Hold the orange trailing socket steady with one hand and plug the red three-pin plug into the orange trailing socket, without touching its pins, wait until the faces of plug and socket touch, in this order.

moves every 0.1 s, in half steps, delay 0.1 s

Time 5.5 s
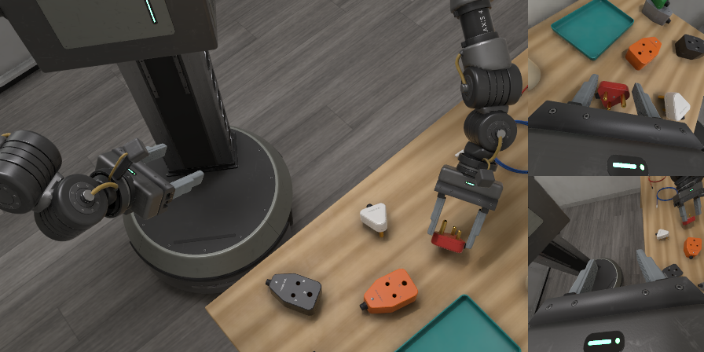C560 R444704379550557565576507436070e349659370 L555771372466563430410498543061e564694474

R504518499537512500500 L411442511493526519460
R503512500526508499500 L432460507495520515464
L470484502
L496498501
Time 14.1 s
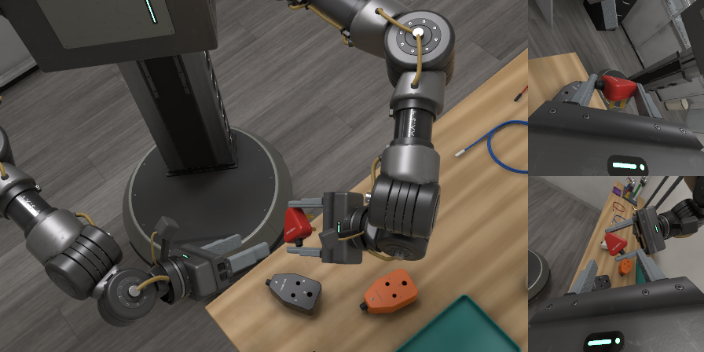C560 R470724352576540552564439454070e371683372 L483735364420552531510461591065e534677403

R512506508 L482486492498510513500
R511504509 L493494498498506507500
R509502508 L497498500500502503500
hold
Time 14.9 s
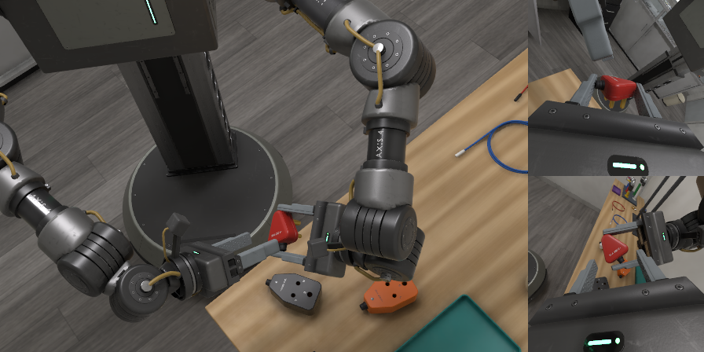C560 R473726354576540551563437454070e373684373 L478732362418544538522464590065e525672397

hold
R514508509
R527516519
R535520522502500499500
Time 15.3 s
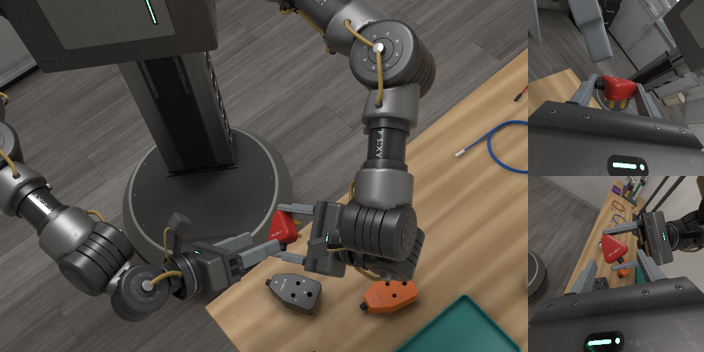C560 R475726355576540551563437454070e374684374 L478732362419544538522464590065e525672397

R534518521
R526514517
R515508511
hold
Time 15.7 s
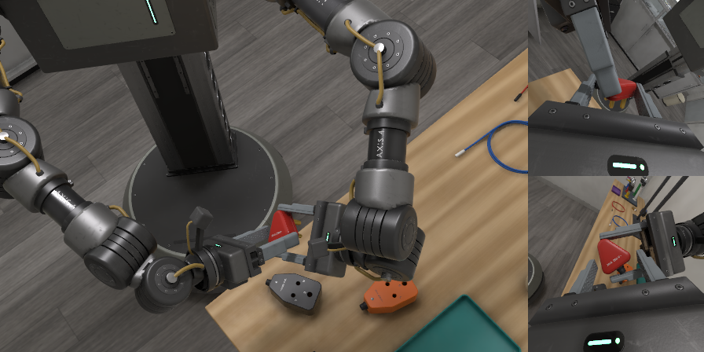C560 R482730359576539551563437454070e380688376 L478733362418544538522464590065e525672397

hold
R500500500
hold
hold
hold
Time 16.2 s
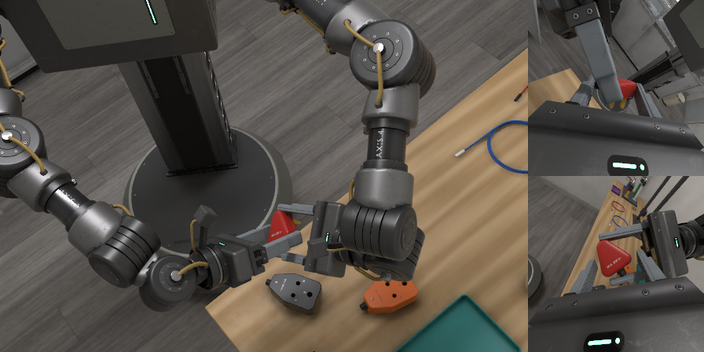C560 R482731360576539551563437454070e381688377 L478733362418544538522464590065e525672397

R498500501500500500460
R498500501500500500460
R500500500500500500460
R500500500500500500460
R500500500500500500490
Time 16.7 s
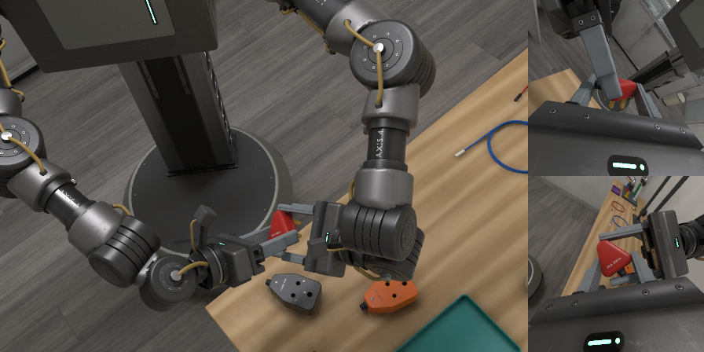C560 R482731360576539551563437454051e381688377 L478733362419544538522464590065e525672397

R498498501500500500490
R498498501500500500490
hold
R500500500
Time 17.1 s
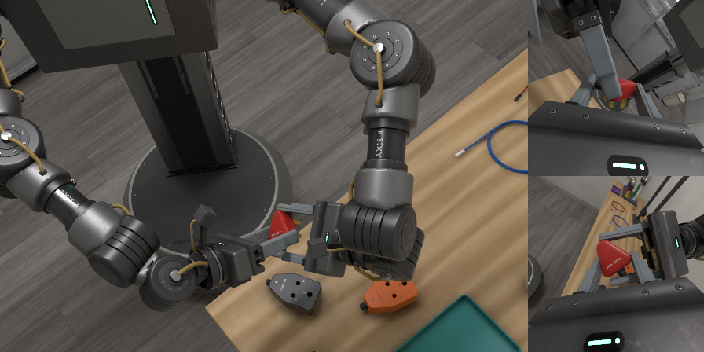C560 R482731360576539551563437454051e381688376 L478732362419544538523464590065e525672397

hold
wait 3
L498498501500500500521
hold
hold
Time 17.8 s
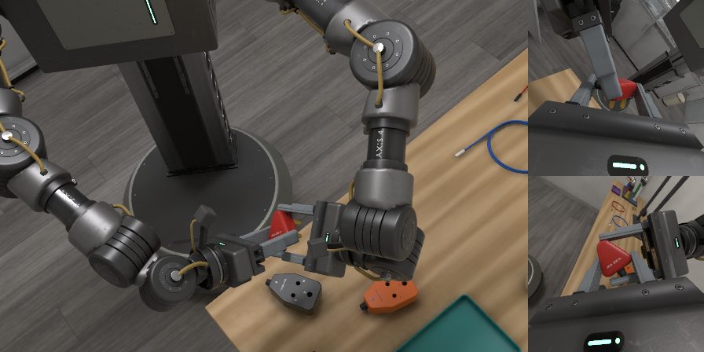C560 R482731360576539551563437454051e381688377 L478732362419544538522464590065e525672397

hold
L500500500
hold
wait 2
L509494495e500486500
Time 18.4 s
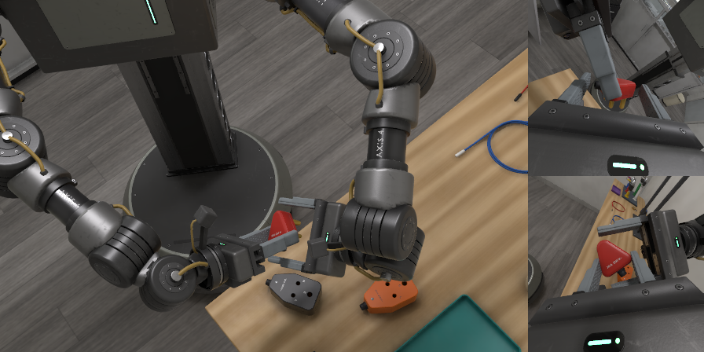C560 R482731360576539551563437454051e381688377 L478732362418544538522464590086e525672397

L528484486e493468498
L549480481e488464495
L564486479497496497500e493476498
L572506479493488492500e518494514
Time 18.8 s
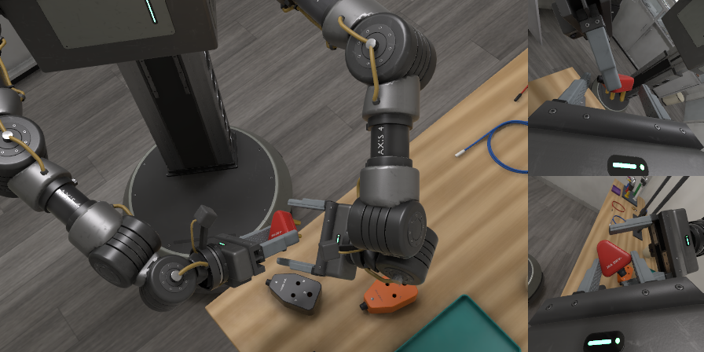C560 R482731360576539551563437454051e381688377 L484730360418544538523464590086e524667396

L575532485488482489500
L580554491485476486500
L581568495484472485500
L580574497484468482500
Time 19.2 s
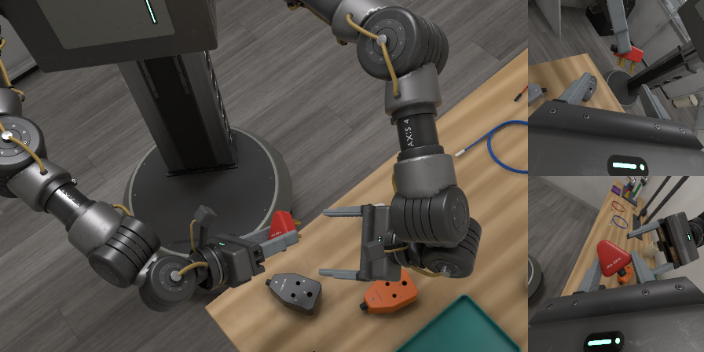C560 R482731360576539551563437454051e381688377 L500736356418552525509470595086e530669401

L581578498483468480500
L581576498481470482500
L582576497483468483500
L578570498484468485500
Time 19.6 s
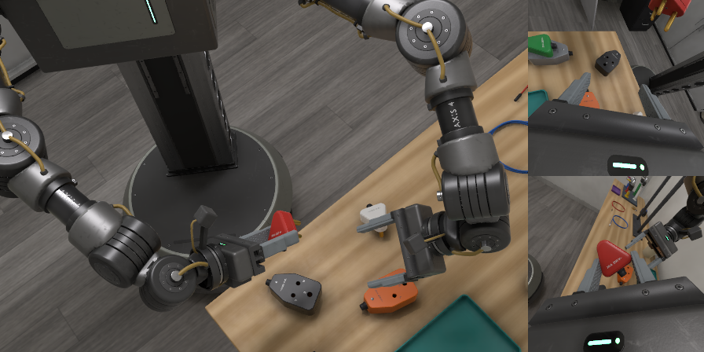C560 R482731360576539551563437454051e381688377 L517752355423564499484482597086e544680414

L575566498484472485500
L564556497484476488500
L547542499488480489500
L528524499492488494500
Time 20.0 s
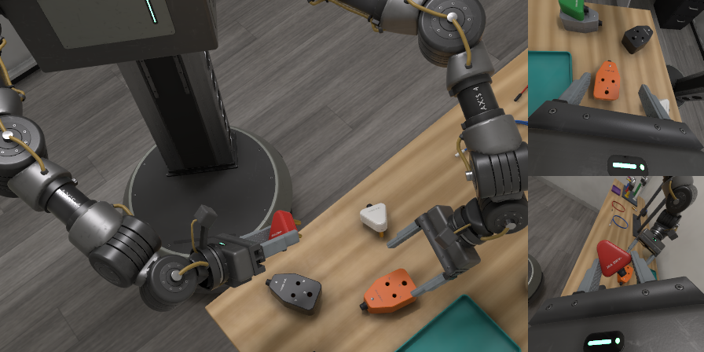C560 R482731360576539551563437454051e381688377 L533766355432570476463495593086e552689426

L511510501
L502504499499498498500
hold
hold
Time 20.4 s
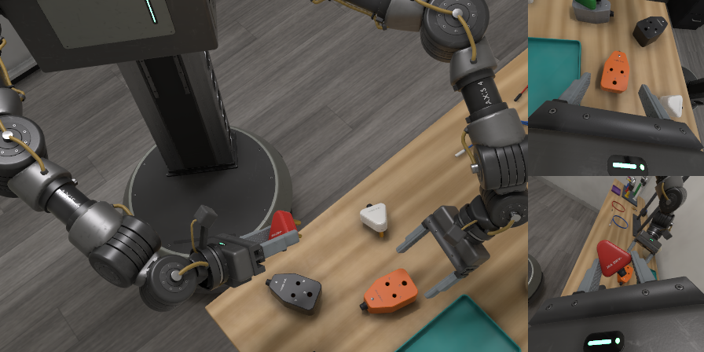C560 R482731360576539551563437454051e381688377 L537770355436571470458500591086e554691430

hold
hold
L492516497
L483536493
L475550490
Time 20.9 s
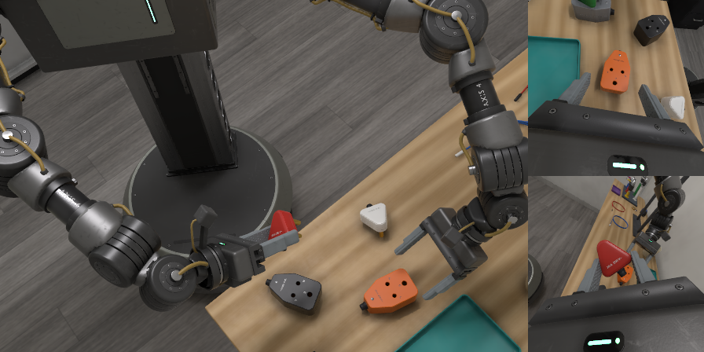C560 R482731360576539551563437454051e381688377 L536772354436571470458500591086e553692430

L475554490
L476550491
L482542495500500500500
L486526496
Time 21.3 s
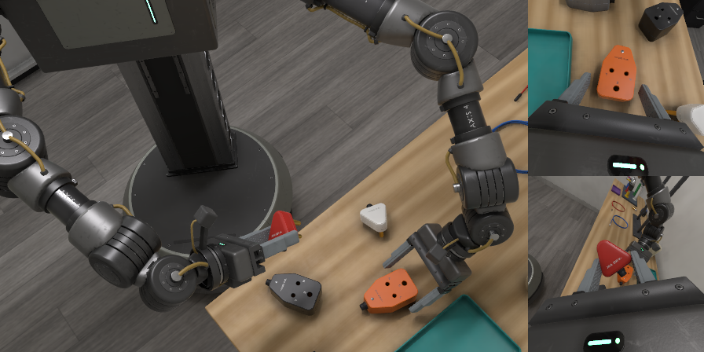C560 R482731360576539551563437454051e381688377 L531783352436571471458500591086e550699426

L492516497
hold
hold
hold
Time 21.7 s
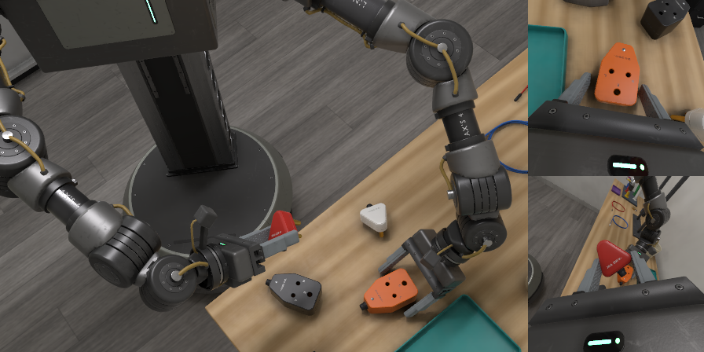C560 R482731360576539551563437454051e381688377 L530786352436571471458500591086e548702425

hold
L500500500500500500460
L500500500500500500460
L498500501500500500460
L498500501500500500460
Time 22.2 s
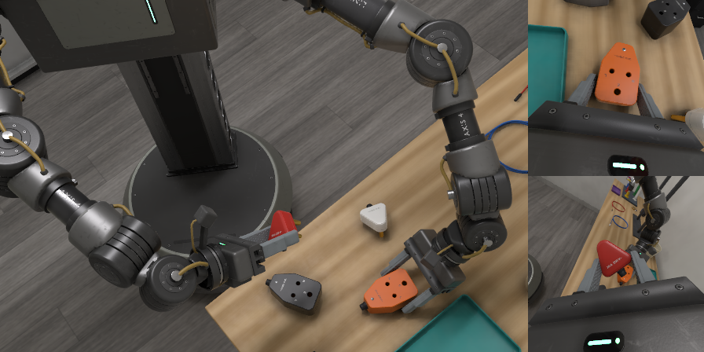C560 R482731360576539551563437454051e381688377 L530786352436571471458500591062e548702425

L500498500500500500490
L500498500500500500490
L500498500500500500490
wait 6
L498498501
hold
hold
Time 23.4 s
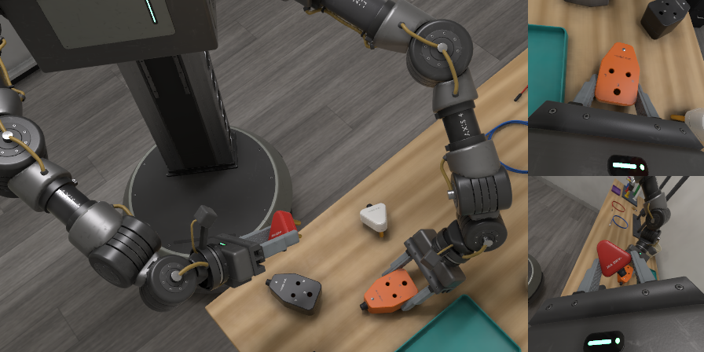C560 R482731360576539551563437454051e381688377 L530786352436571471458499591059e549702425

R498498504502508506500 L501478502
R499498508506516510500 L505458503
R498496510509524513500 L508440506499500498500
R498496510509528516500 L504432510
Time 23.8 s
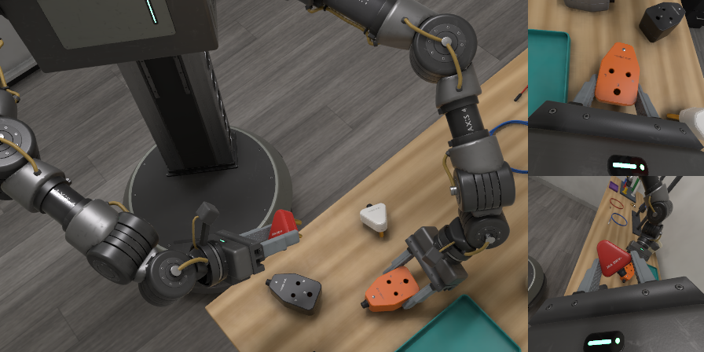C560 R483731360578541548563441449051e378687375 L530782352436571471458500591059e550699426

R499494511510530518500 L491432514498502494500
R499494511512532516500 L473438515494504490500
R499494511512534514500e464486489 L450446522490504482500
R499494511513534512500 L430450527489504478500
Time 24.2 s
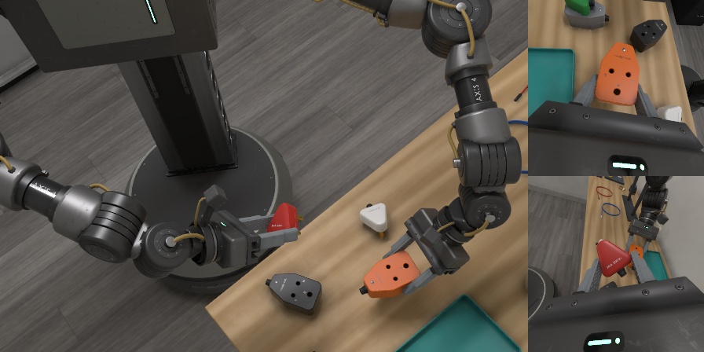C560 R483730362581548533556453432051e369684372 L529769354439573469459504591059e556691434

R498494513512534511500 L416452531488506474500
R496496511512534511500 L414454533488506474500
R498496510512534511500 L417460530489506475500e505476506
R498496510512534508500 L427464526490506477500
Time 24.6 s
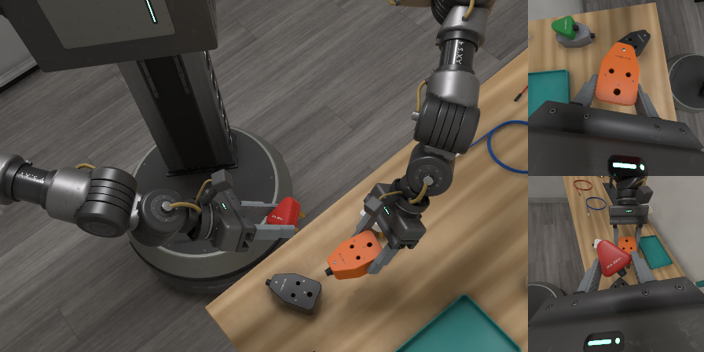C560 R482729365583552517540464415051e364682370 L512759361453580464464519591059e560686444

R499496511514534507500 L442470522494506481500
R499496511512536505500 L459480514497504487500
R499494511512536505500 L477488507499502493500
R501496510511534504500
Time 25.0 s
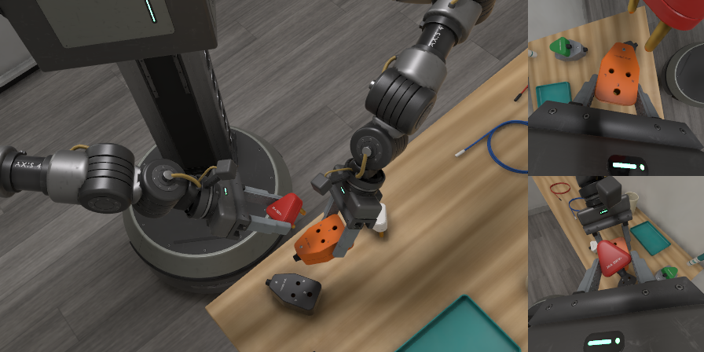C560 R482729367583556500518474405051e362682370 L500752365463585461471529591059e560683442

R505502509510530502500 L498498501500502500500
R510508505507524502500
R518516500506516500500
R526524496503508500500
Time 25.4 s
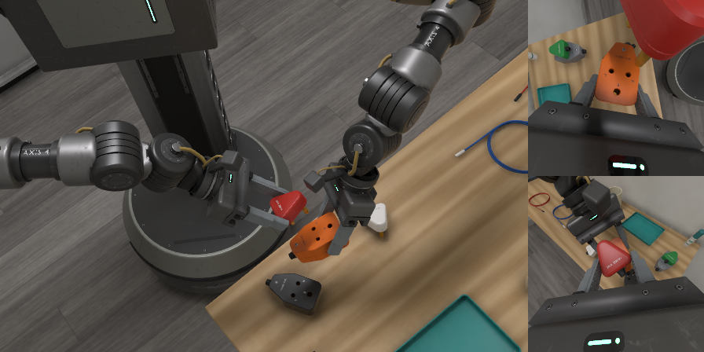C560 R483729368580558486496482402051e365682370 L499752366464585462472529591059e559682441

R529528493
R527528495
R520524496
R516514497
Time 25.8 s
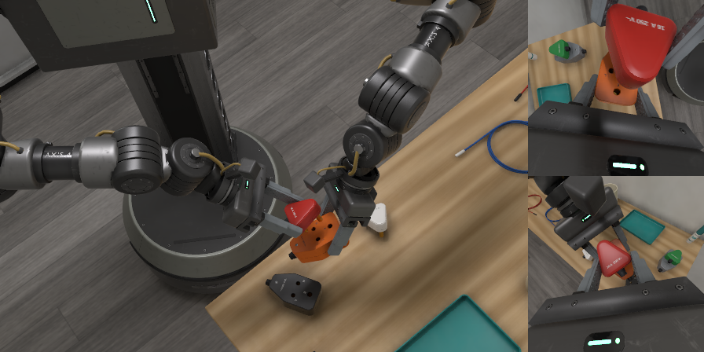C560 R489735367579559484493483402051e372686373 L499752365464585462472529591059e559682441

hold
R503502500
hold
R498500501
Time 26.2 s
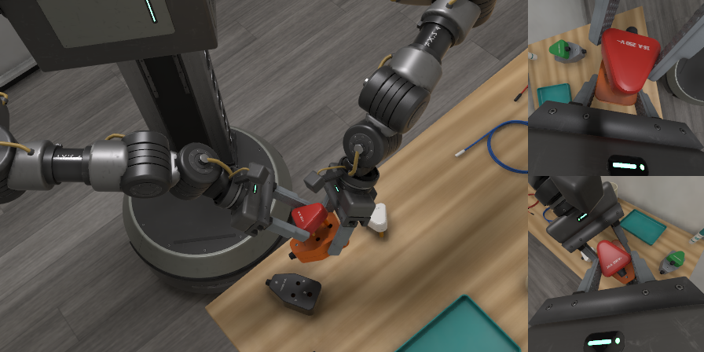C560 R491737367580559484493483402051e374687374 L499752365464585462472529591059e559682441

hold
hold
R500502500503502500500
R503504500503504500500
R503506500
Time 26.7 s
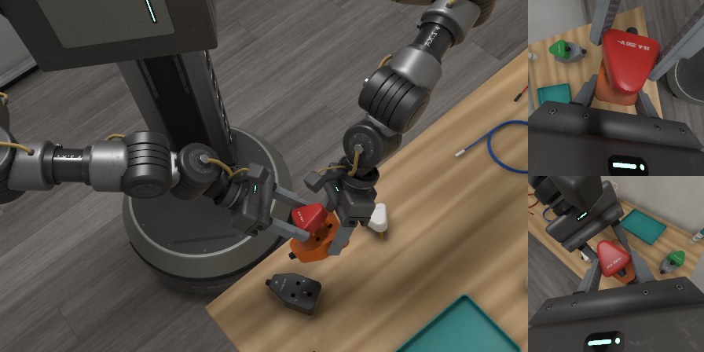C560 R491737367579559484493484402051e374688374 L499752365464585462472529591059e559682441

R503508500500502500500
R503510497
R503512497
R503512497
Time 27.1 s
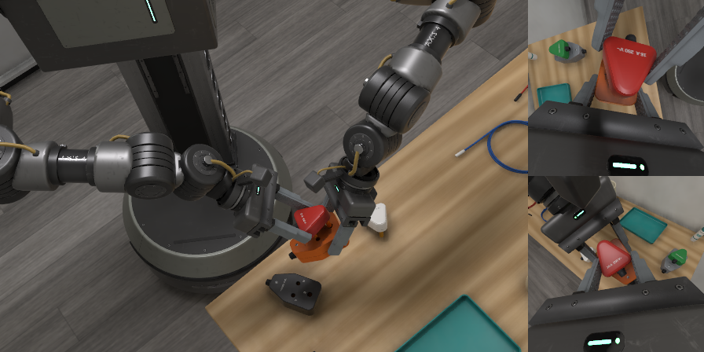C560 R492739367579559483491484402051e375689374 L499752365464585462472529591059e559682441

R505514496
R505516496
R506514498
R503512497
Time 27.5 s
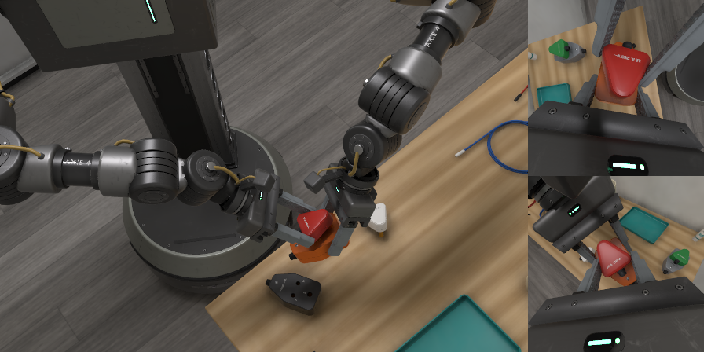C560 R493741366580558484491484402051e376691375 L499752365464585462472529591059e559683441

R503512497
hold
hold
hold
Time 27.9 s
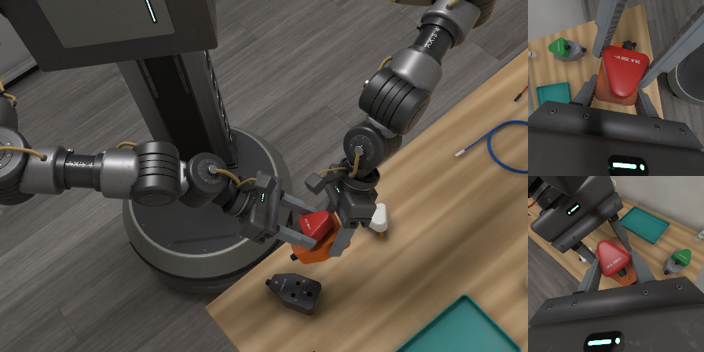C560 R494742366580558484491485402051e376692375 L499753365465585462471529591059e559683441

R502510499498502504500 L494488502
R503512497 L493488501
R506514498 L490486501497502503500
R506514498498502504500 L490484501
R507514499497502505500 L491482502
